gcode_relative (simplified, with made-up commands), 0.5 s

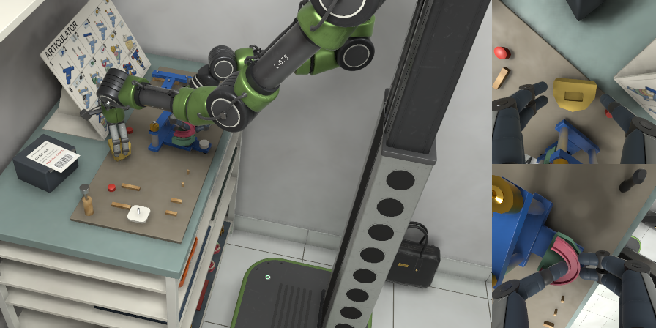R 437 -97 923, 5 -3 -100, -87 -49 -3, 13, tips 0 -16 129, 12 14 131, -12 14 130. L 623 12 924, 0 0 -100, 60 -80 0, 78, tips 0 48 145, 12 -47 147, -12 -47 147. Base. Camera 102 1089 1947, 10 -72 -68, -97 -21 8

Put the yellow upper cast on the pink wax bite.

T1 G91 G1 X15.1 Y-23.2 Z50.8 A0.6 B0.1 C-4.8 S19.8
T1 M100 (thumb) 0.0 -1.3 0.2
T1 M100 (index) 0.0 2.4 0.1
T1 M100 (middle) 0.0 2.4 0.1
T2 G91 G1 X0.6 Y-0.5 Z-13.3 A0.0 B0.0 C0.0 S69.1
T2 M100 (thumb) 0.0 -4.8 0.0
T2 M100 (index) 0.0 4.4 0.0
T2 M100 (middle) 0.0 4.9 0.0
